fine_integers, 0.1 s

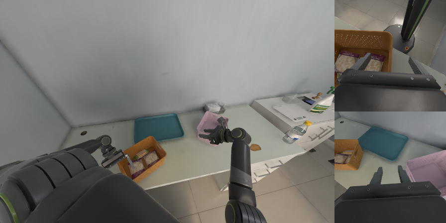R 608 105 215, 20 76 -62, 97 -22 4, 44. L 196 394 93, -14 -64 -76, -95 31 -9, 110. Camera 125 51 759, 63 42 -65, 55 -83 0
60834,10471,21545,-18882,-15369,-9582,4369,19571,39364,9317,14593,-20825,6397,10996

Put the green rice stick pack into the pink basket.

60832,10482,21547,-18894,-15351,-9572,4369,19529,39352,9670,14596,-20839,6402,11000
